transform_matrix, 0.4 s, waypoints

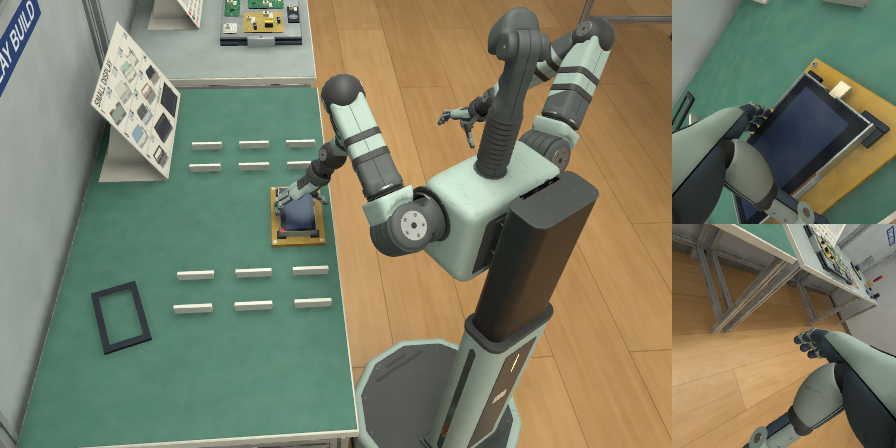R 418 -325 884, -1 0 -100, 100 -2 -1, 81, tips 13 -28 93, 18 106 93, 3 107 94, -10 107 91. L 468 179 829, -5 -15 -99, -49 -86 15, 81, tips 10 20 97, 18 -111 89, 3 -111 91, -11 -111 87. Base. Camera -524 852 2004, 54 -43 -72, -59 -81 4
right matrix: 0.016 1.000 -0.014 0.418 1.000 -0.016 0.002 -0.325 0.002 -0.014 -1.000 0.884; gripper: 0.081; thumb: 0.013 -0.028 0.093; index: 0.018 0.106 0.093; middle: 0.003 0.107 0.094; ring: -0.010 0.107 0.091
left matrix: 0.873 -0.486 -0.050 0.468 -0.487 -0.861 -0.145 0.179 0.027 0.151 -0.988 0.829; gripper: 0.081; thumb: 0.010 0.020 0.097; index: 0.018 -0.111 0.089; middle: 0.003 -0.111 0.091; ring: -0.011 -0.111 0.087
base: 0.000 0.000 0.000

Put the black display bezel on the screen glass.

right matrix: 0.016 1.000 -0.014 0.418 1.000 -0.016 0.002 -0.325 0.001 -0.014 -1.000 0.884; index: 0.017 0.107 0.093
left matrix: 0.873 -0.485 -0.050 0.470 -0.487 -0.861 -0.145 0.183 0.028 0.151 -0.988 0.830; thumb: 0.013 0.027 0.093; index: 0.017 -0.110 0.089; ring: -0.010 -0.111 0.087
